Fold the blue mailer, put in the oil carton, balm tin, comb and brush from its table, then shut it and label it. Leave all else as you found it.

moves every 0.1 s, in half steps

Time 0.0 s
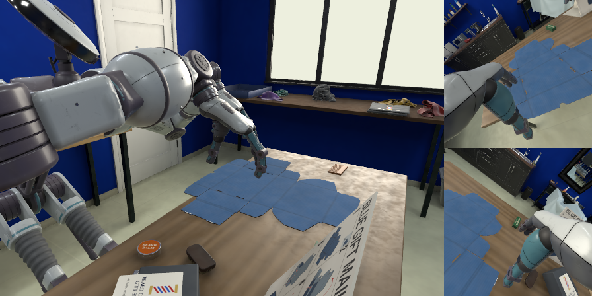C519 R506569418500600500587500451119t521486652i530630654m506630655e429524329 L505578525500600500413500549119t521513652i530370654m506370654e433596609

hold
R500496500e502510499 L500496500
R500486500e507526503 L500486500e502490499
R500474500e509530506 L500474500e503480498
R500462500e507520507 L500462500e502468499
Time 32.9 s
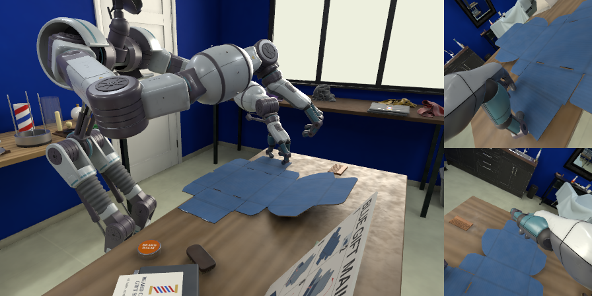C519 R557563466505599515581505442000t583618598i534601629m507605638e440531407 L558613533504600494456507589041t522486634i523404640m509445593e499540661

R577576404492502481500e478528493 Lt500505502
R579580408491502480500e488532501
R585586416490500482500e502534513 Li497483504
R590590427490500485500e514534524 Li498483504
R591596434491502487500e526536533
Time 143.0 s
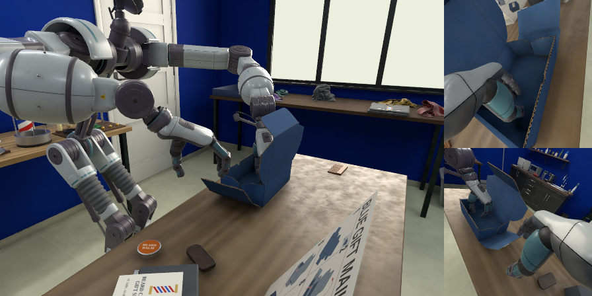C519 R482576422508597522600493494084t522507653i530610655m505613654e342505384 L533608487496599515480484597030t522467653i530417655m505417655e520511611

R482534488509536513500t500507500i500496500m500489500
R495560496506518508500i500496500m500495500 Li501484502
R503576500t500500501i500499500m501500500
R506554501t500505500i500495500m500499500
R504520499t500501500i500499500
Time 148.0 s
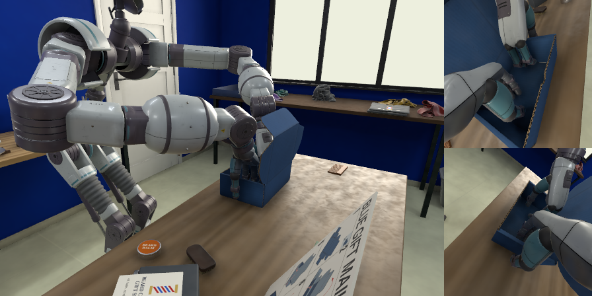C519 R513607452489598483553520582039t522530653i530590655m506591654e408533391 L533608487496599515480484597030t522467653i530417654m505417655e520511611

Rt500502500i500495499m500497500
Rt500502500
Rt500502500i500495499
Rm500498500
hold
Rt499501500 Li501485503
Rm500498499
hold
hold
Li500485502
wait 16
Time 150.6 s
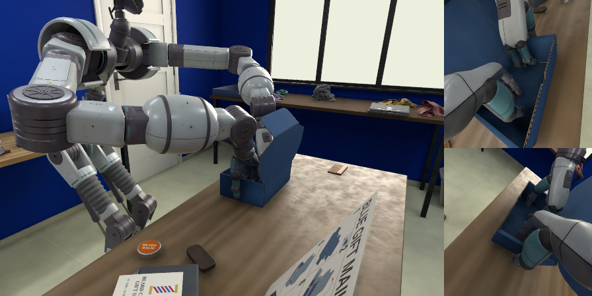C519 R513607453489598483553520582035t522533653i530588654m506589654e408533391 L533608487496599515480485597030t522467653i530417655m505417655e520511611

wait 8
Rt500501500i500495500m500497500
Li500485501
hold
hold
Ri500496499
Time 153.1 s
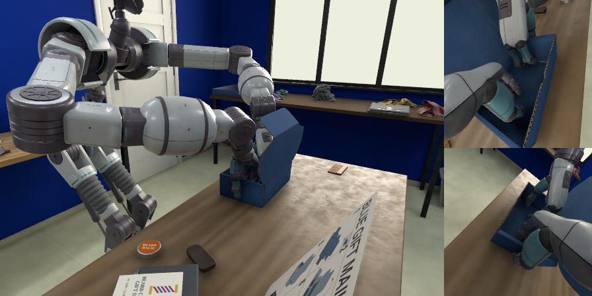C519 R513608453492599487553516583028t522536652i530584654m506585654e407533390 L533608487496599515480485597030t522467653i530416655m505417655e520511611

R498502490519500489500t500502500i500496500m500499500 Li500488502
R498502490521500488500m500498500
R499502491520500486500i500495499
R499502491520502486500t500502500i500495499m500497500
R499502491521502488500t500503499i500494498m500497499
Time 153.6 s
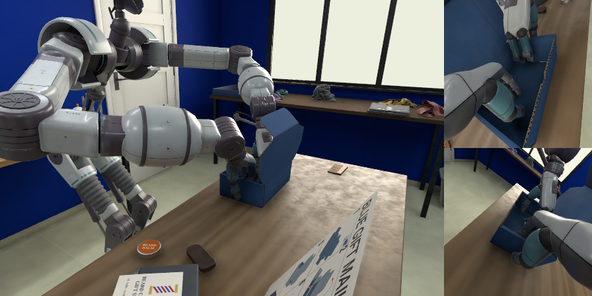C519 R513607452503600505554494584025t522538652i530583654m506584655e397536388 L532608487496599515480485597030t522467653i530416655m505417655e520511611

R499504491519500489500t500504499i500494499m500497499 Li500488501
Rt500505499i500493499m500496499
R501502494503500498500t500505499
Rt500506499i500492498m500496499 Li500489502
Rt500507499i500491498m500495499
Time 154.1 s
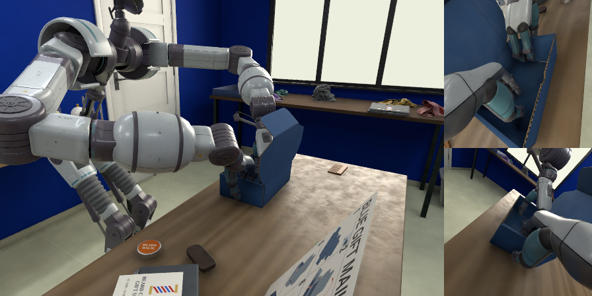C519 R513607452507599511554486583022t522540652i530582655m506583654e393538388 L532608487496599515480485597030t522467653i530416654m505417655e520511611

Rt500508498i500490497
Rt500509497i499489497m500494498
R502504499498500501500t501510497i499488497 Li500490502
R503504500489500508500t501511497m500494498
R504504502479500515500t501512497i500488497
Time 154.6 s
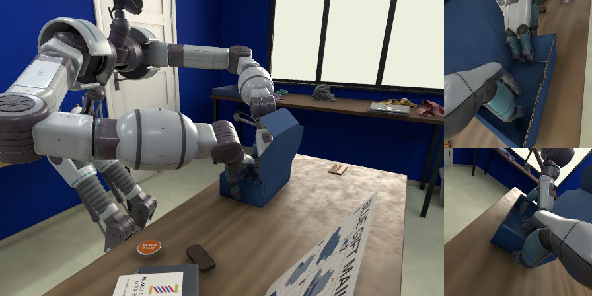C519 R513607452504600506554493584021t522540652i529581655m505582654e395537388 L532608487496599515480485597030t522467653i530416654m505417655e520511611

R505506504475500517500t501513496m501494498e545480505
R505508504474500518500t501515495i500488496
R504510502472500520500t502517495i500488497
R503510500477500516500t502519494i500488497 Li500491503
R499510496492500506500
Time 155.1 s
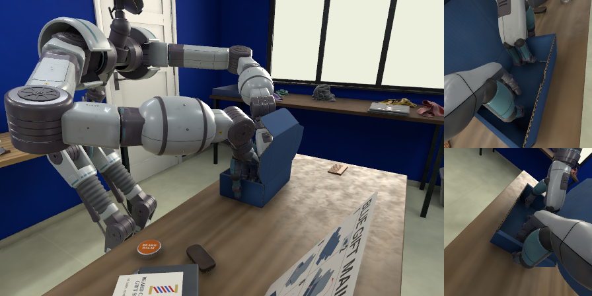C519 R514607453492599486554516583022t522537653i530578654m506580653e406534390 L532608487496599515480485597030t522467653i530416655m505417655e520511611

R497508492508500497500t502523493m500495499
R495508489516500491500
R496508488518500490500t502523492i500487496
R497508492518500487500 Li500490501
R498506494518500487500
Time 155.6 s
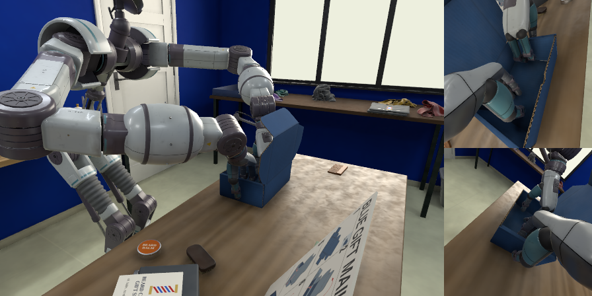C519 R513607452501600501555498584016t522542652i530579654m506580654e398536388 L532608487496599515480485597029t522467653i530417655m505417655e520511611

R498506494519500489500t502518494i499486496m500494498
R499504496518500490500e473506497
R502504499511500492500t502517495i499486496m500494498
hold
Rm500495499
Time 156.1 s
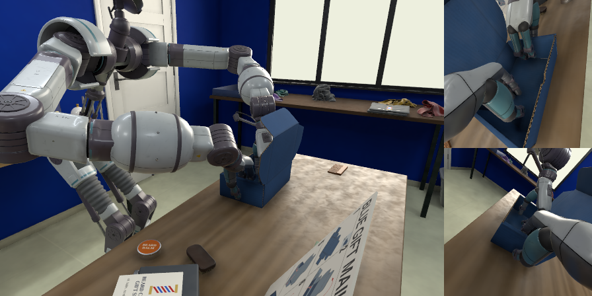C519 R512607451508599511554486583009t522545651i529574653m506576653e392537387 L532608487496599515480485597029t522467653i530417655m505417655e520511611

Rt502516494
Rm500497499
Rt502516494
hold
R506504505500498503500 Li501489502
R507504507489498508500
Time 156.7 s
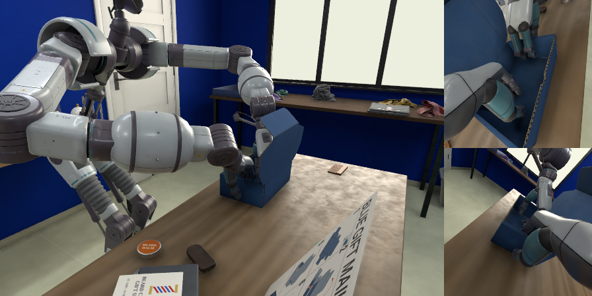C519 R512607451507599511554487583007t522546651i529573653m506574653e393537387 L532608487496599515480485597029t522467653i530417655m505417655e520511611

R510504510480500514500
R511504512475500517500m500499500
R511506512474500518500
R511506512474500518500
R510506510479500515500t502517494
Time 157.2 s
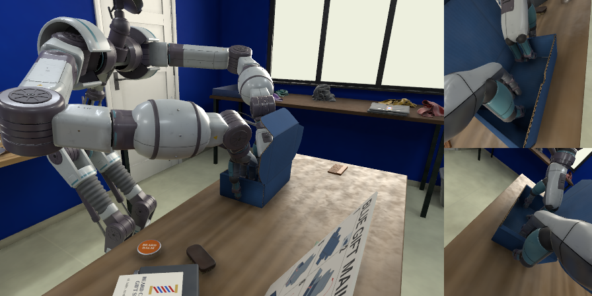C519 R513608451492599489554513583007t522545651i529571652m506573652e404534390 L533608487496599515480485597030t522467653i530417655m505417655e520511611

R506506505495500503500i500493498
R503504500510500493500t502519493i500494498m500498499e484500494
R502504499518498487500
R500504497520498486500t502521493i500492498m500496499
R502502499521500488500
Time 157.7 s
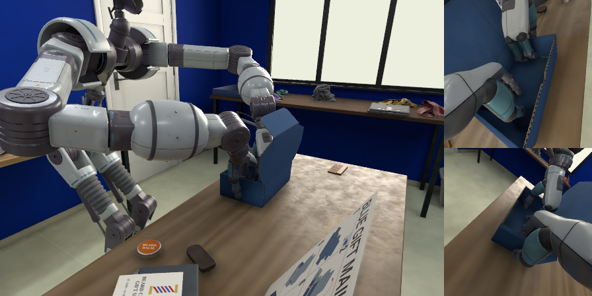C519 R513607451497600495554505584006t522545651i529571653m506573652e401534388 L533608487497599515480485597030t522467653i530417655m505417655e520511611

R502502499521500488500i500491497
R502504499520500486500
R503504500518500487500
R504504502513500494500
hold
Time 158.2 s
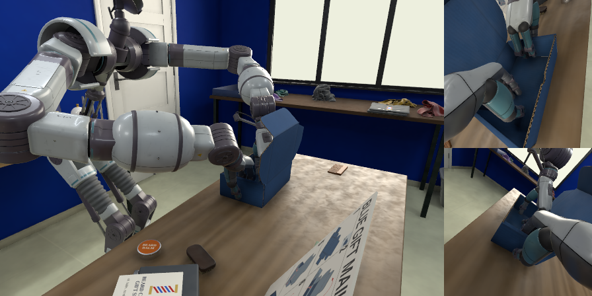C519 R512607451507599511554487583004t522547651i530571653m506572653e393537387 L533608487497599515480485597030t522467653i530417655m505417655e520511611

hold
R503502500500500500500
hold
Rt503517494m500496498
hold
R502502499500500500500
hold
Rt502517494i500488496m500493497
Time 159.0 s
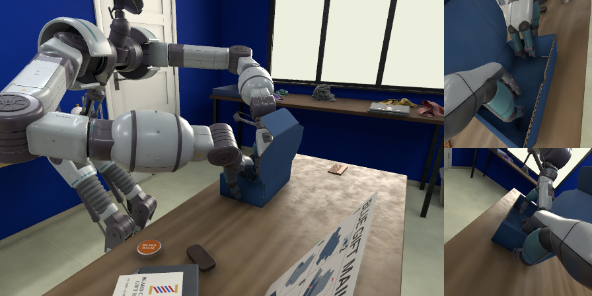C519 R512607451507599510554487583004t522548651i530572654m505573653e392537387 L533608487496599515480485597030t522467653i530417655m505417655e520511611

hold
R502502499
Li500490502
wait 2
Li500490501
Rt501509497i500494498m501496498
Rt500499500i500499500m500499500
Ri500501500m500501500
Rt500499500 Li500490502
Ri500501500m500501500
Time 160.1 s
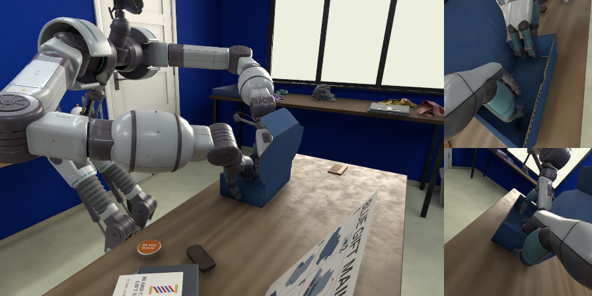C519 R512607451507599511554487583007t522546651i530574654m505575653e392537387 L533608487496599515480485597030t522467653i530417654m505417655e520511611

Rt500499500i500501500m500501500 Li500490503
Rt500494500i500505500m500505500 Lm501500500
Rt500488501i500509500m500509500
Rt500488501
Rt500492502m500504501
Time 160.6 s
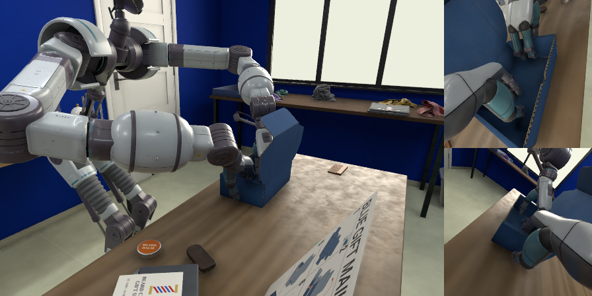C519 R512607451507599511554487583025t522537652i530582654m505583653e392537387 L533608487496599515480485597029t522467653i530417655m506417655e520511611

Ri500501500 Lm499500500
hold
hold
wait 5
R504488499495500503500
R505464504484498511500
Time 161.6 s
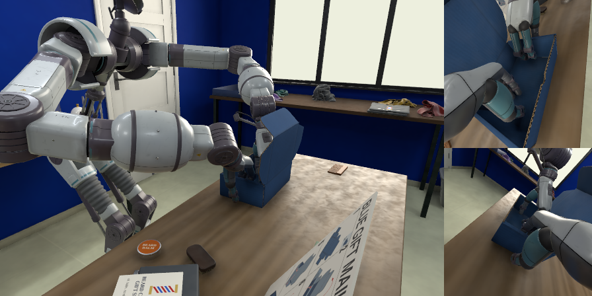C519 R512606450506599509554489583029t521533653i530583654m505583654e393536387 L533608487496599515480485597029t522467653i530417655m505417655e520511611

R506436505480498514500
R504416502
R500420493e501464492
R493448483
R491478480
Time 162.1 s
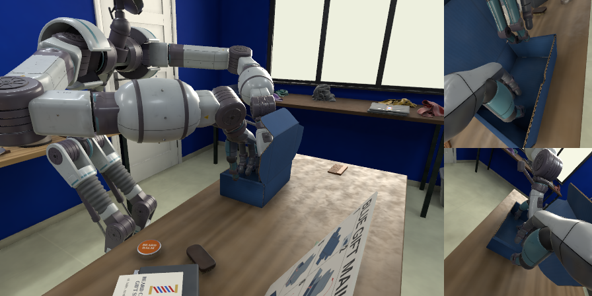C519 R511588449501600500554500584029t521533653i530583654m505583654e395528386 L533608487496599515480485597029t522467653i530417655m505417655e520511611

R492500481 Li501489501
R495512486
R500518493
R502522499
R502524499498500501500
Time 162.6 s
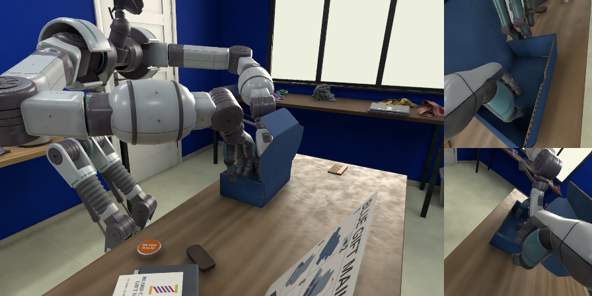C519 R510590447500600501554499584029t521533653i530583654m505583654e393528385 L533608487496599515480485597030t522467653i530416654m505417655e520511611

R502522499
R502526496
R502528496 Li500491503
Rm500503503
R500526493i499502501
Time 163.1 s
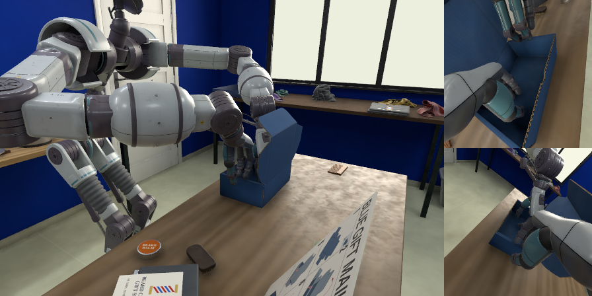C519 R510591447502600501554499584027t521533653i530582654m506581652e393529385 L532608487497599515480485597030t522467653i530416655m505417655e520511611

R500526493m501504504 Li500491502
Rm500505505
Li500491501
Ri500501501m500506505
R495512496499506506500 L501506502i501492501
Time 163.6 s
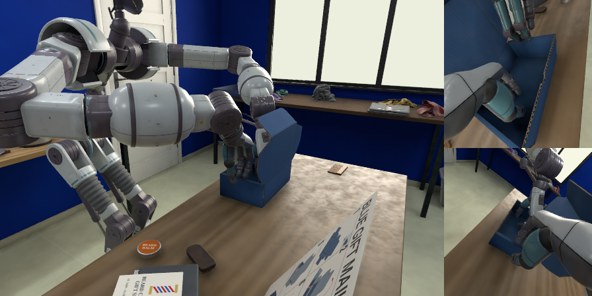C519 R510591447502600501554498584029t521533653i529584655m506581653e393529385 L532608487496599515480485597030t522467653i529416655m505417655e520511611

R488486496499516506500m500507506 L502476499504496499500
R473466492498522504500i501499500m500507505 L500434500502490499500e500454510
R455456478496526498500i501499499m500503502 L495390506498482497500i500504499e497430524
R437458444495520493500t500498500i500501499m500499497 L489386530494472495500i499507499e493432549
R423472405494506492500t500494500i500505499m500501496 L487416558491462494500i499507499e487454582
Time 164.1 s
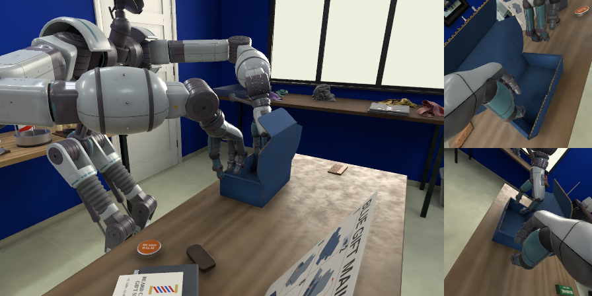C519 R499582438504600497569499573032t521533653i530584655m506587657e379521382 L531587491497599512463488592031t522467653i530414655m505417655e519499618

R432484389491496491500t500491500i500508500m500505497 L505444587489454495500i500504499e479474603
R453492398491492491500t500490500i500509500m500508499 L525462609487448495500e470492624
R493496417493492493500 L537472623489452495500e462500627
R542500434493492493500 L539476624492464496500e456500619
R584500436491492491500 L541466618495480496500e451490608
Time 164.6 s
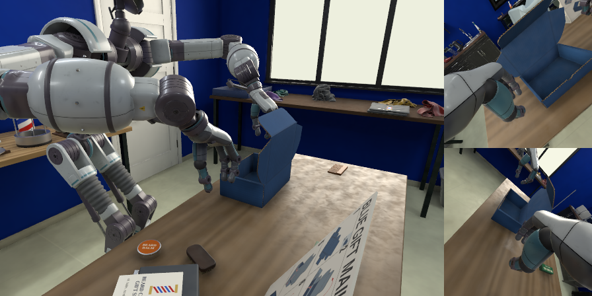C519 R497579414513599491563498577052t521522653i530594655m506594655e364516381 L539576521500600500430500571030t522467653i530417654m505417655e510496650

R607506430491492491500 L542472615500496500500e445488607
R617506423491492491500 L534478586e458490573
R619502422490494490500e604528512 L518488539e483492534
R617506430490494490500e605526517 L503502508501502502500e496500505
R620498440489494488500e607518523
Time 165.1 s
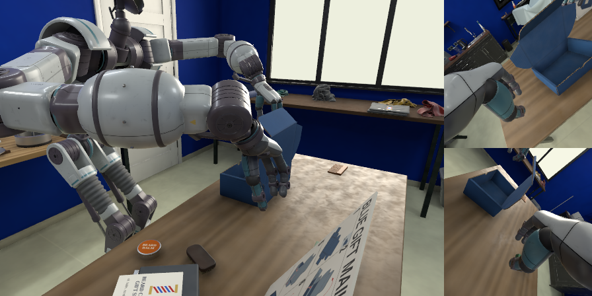C519 R529580394522597487558498582052t521522653i530594655m506595655e390524384 L544571535500600500430500572030t522467653i530417654m505417655e501493666

R617506457490492490500e611520529
R621500467489492488500e616516536
R620512472488494489500e617516545
R614532474490496492500e614518554
R584558477494498495500e592524550
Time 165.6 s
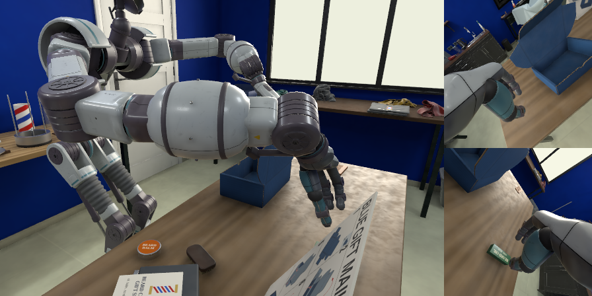C519 R560585385531593482552499585052t521522653i530594655m506595655e422529395 L544572535500600500430500572030t522467653i530417654m505417655e501493666

R541584488e547534533
R509572496e510530515
R498536501
R500504503
R500502503
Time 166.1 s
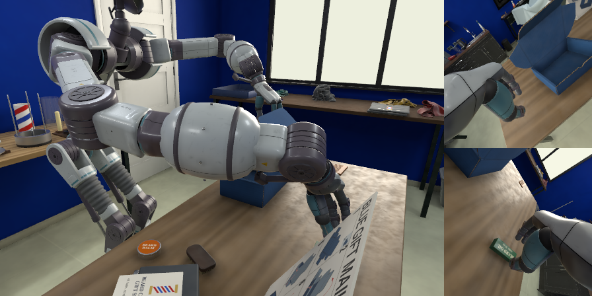C519 R562596384532593481552500585052t521522653i530594655m506595655e428534400 L544572535500600500430500572030t522467653i530417654m505417655e502494666

hold
hold
hold
R498500501
hold
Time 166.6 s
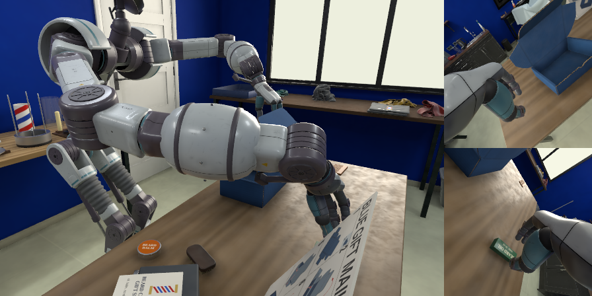C519 R562596385532593481552500585052t521522653i530594655m506595655e428534400 L544572535500600500430500572030t522467653i530417654m505417655e502494666

hold
hold
R501528502
R501552502
R500552500
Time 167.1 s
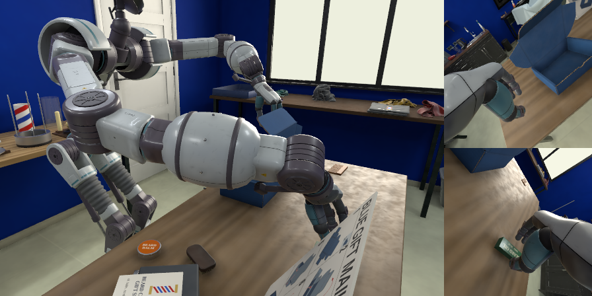C519 R562603385532593481552500585052t521522653i530594655m506595655e429537401 L544572535500600500430500572030t522467653i530417654m505417655e502494666

R502530499
R500522500
R500520500t500504500i500498500m500498500 L498500501
R500516500t500507500i500495500m500495500
R500510500t500507500m500495500
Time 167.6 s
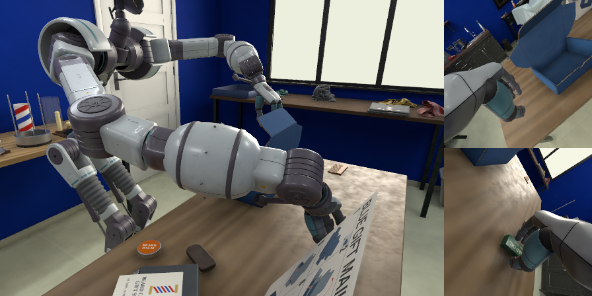C519 R563609385532593481552500585045t521526653i530591655m506592655e430540403 L544572535500600500430500572030t522467653i530417654m505417655e501494666

R500506500t500505500i500495500m500495500
Rt500504500i500495500m500495500
Rt500504500i500495500m500495500
R500502500t500504500i500495500m500495500
Rt500504500i500495500m500495500
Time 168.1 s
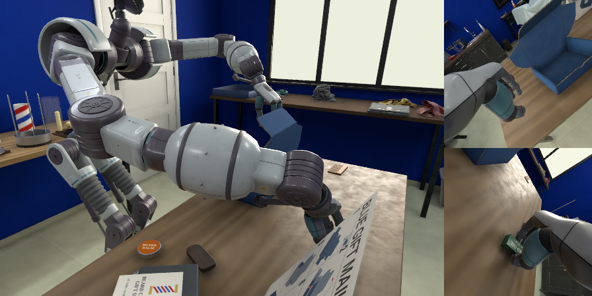C519 R563609385532593481552500585031t522532653i530584655m506584655e430540403 L544572535500600500430500572030t522467653i530417654m505417655e501494666

Rt500504500i500495500m500495500
Rt500499500i500495500m500499500
Rt500504499i500498499m500499499
Rt501511497i500495498m500497498
Rt501518495i500492497m500495498
Ri500491497
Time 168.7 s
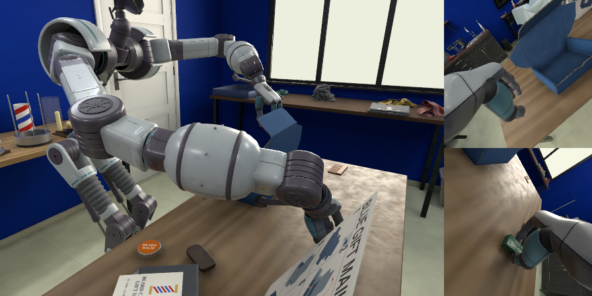C519 R563609385532593481552500585027t522535653i530582654m506582654e430540403 L544572535500600500430500572030t522467653i530417654m505417655e501494666

Ri500490497m500494498 Lt500505501i499493502m501504497
Lt499519503i497478503m501519483
Lt499535502i494468502m502528461
Lt500538499i493463497m502523447
Lt501527497i494474495m502509458
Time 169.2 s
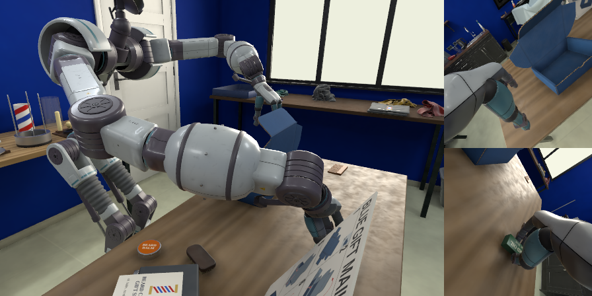C519 R563609385532593481552500585027t522535653i530582654m506582654e430540403 L544572535500600500430500572071t521503655i524379656m508446607e501494666

Lt501516496m501501478
Lt500507498m500500492
hold
R500498500 L508502497t500495501i500501500
R500484500 L550508484500496500500t500490501i500505501
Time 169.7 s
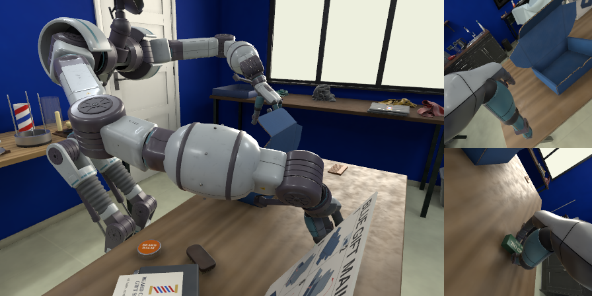C519 R562609385532593481552500585027t522535653i530582654m506582654e430540403 L546572535500600500430500571082t522511653i521372653m508446593e502494665

R500462500e492478489 L594514471500494500500t500489501i500508502e531502447
R500430500t501513497i500491498m500495499e489462481 L616518463500494500500t500489500i500510501e536502433
R496406501t501512498i500492499e483456475 L617518462500494497500t500490500i500510501e535508429
R480396507500502500500t500511498i500493499m500496499e461456466 L616520463500492497500t500489500i500511500e532514427
R457402515500506500500 L615520466499492498500t500490500i500510500e532516424
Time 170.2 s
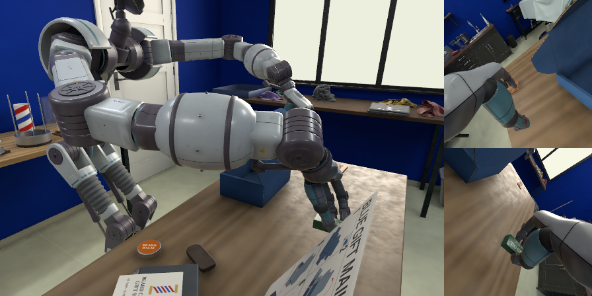C519 R560588386532593480553500585027t522534653i530582655m506582655e425531397 L576577525499600501426499567057t522494653i522387655m508446593e511496648

R423430522500514500500 L612518465499492498500t500490495i500511499e530518420
R393466529503522500500t501514496i499491497m500495498 L612518465499492496500t501489488i500511494e527522417
R378492535503530500500t501516496i499490497m500494498 L617522462499494496500t501491487i501511489e528530404
R376496539502534499500 L625522459499494496500i501505492e524538395
R380500552503536500500 L605534468500494497500i501503492e517542402
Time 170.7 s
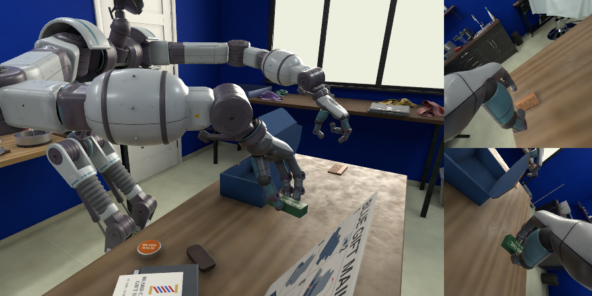C519 R530580394525592471574501568027t521534653i529581654m506582654e391522384 L608583515499600500422499562035t523480640i523402645m508446593e519503623

R383502567503536500500 L574546480t501499497i501502495e509542425
R383500580503536500500 L542566490499496496500t498500500i500501497e504542451
R379500585503538500500 L514586500t500501500i500500499
R387500582503538500500 L501562502
R399502576501538502500 L500524500
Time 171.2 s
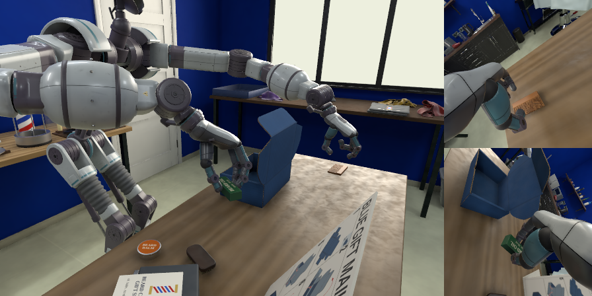C519 R498580415515592465593500538027t521534653i529581654m506582654e363515381 L615599513499600500421499561035t523480639i523404641m508446593e520515610

R434502566502538503500 Lt501500500
R474502560501538502500
R517506573501538502500
R549506590501538502500
R568506604500536503500e669568521
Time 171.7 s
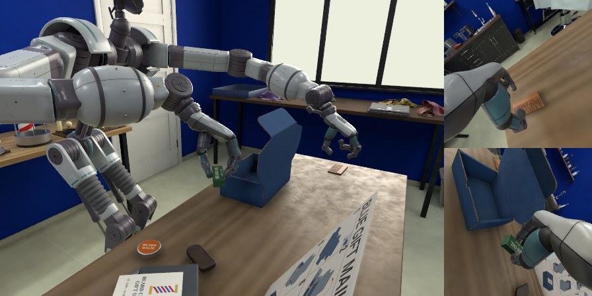C519 R497581435502593463600499503027t521534653i529581654m506582654e375522382 L615599513500600500421500561034t523480639i523404641m508446593e520514611

R573506610500534503500e679566536
R576506615500534503500e690544552
R579506623500534503500e700502562
R582504623498532501500e702468578
R581508622498532501500e686464591
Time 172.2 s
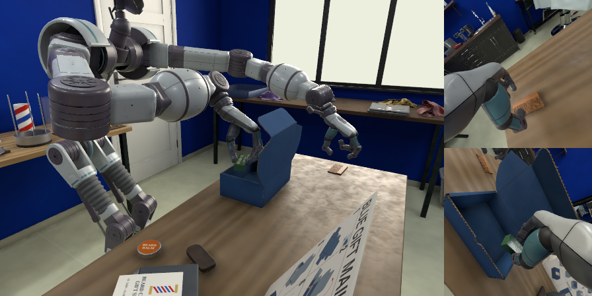C519 R516583466490593465596500472027t521534653i529581654m506582654e424528396 L615599513500600500421500561034t523480639i523404641m508446593e520515611

R576508615498534501500e666480604
R568508604498536501500e637506609
R559516588498536501500e613502602
R549548549500524500500e572500571
R542580512500512500500e533520540
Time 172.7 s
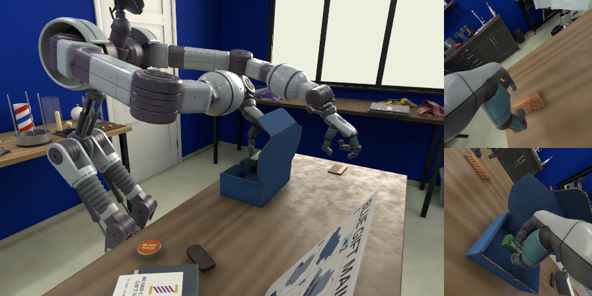C519 R532591488479593468584500446027t521534653i529581654m506582654e457526422 L615599513500600500421500561034t523480639i523404641m508446593e520515611

R529594492e508538521
R515588490e498540511
R505558494e495526503
R500530500
R501512502
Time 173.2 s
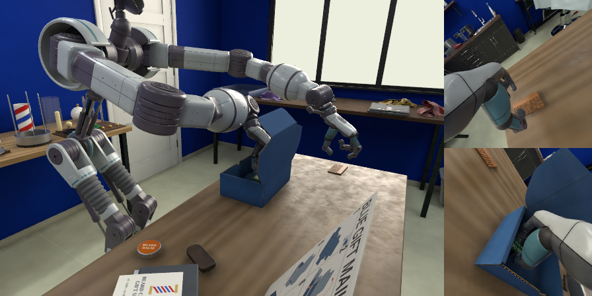C519 R535607487479593469584500445027t521534653i529581654m506582654e458534425 L615599513500600500421500561034t523480639i523404641m508446593e520514611

R497514500t500510498i500494499m500497499
R499508498t500503500i500498500m500499500
Rt500499500i500501500m500501500
hold
Ri500501500m500501500
Rt500500499i500502500m500501500
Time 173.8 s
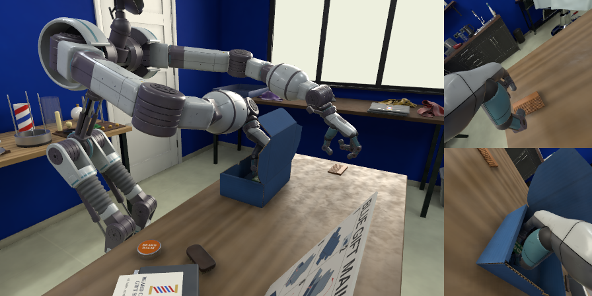C519 R535608487480593469584500446030t521532653i529582654m505583655e458535425 L615599513500600500421500561034t523480639i523404641m508446593e520515611

Rt500498500i500504500m500503500
Rt500495500i500507500m500505500
Rt500495500i501507500
Rt500497500i501507500
hold
